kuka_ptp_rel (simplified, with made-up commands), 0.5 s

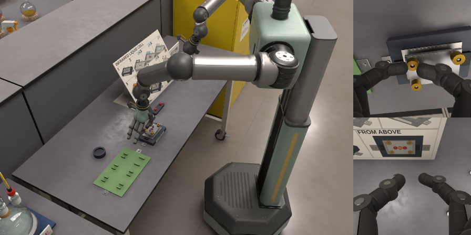R joints 100 75 -120 132 -65 -37 -108, 452 -374 142, 42 -16 -89, -36 -93 0, 17, tips 0 -18 145, 23 103 129, 0 16 146, -23 102 130. L joints 97 10 -134 75 -49 17 -148, 598 115 52, 0 -1 -100, -59 -81 1, 10, tips 0 15 128, 23 -87 140, 0 -13 130, -23 -90 139. Torso joints 793. Base. Camera 368 1210 1146, 5 -74 -67, -100 -7 0

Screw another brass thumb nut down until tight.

R: PTP_REL {A1 0.25, A2 -0.02, A3 0.12, A4 0.19, A5 -0.44, A6 0.17, A7 0.35}
R: GRIP(17.0)
L: PTP_REL {A1 -4.38, A2 3.52, A3 10.32, A4 -1.54, A5 -9.08, A6 -5.63, A7 25.85}
L: GRIP(12.7)
L: SET_thumb({thumb_x 0.0, thumb_y 3.7, thumb_z 0.6})
L: SET_middle({middle_x 0.0, middle_y -4.5, middle_z 1.2})
L: SET_ring({ring_x 0.0, ring_y 3.0, ring_z 2.5})
SET_torso({t1 -1.7})
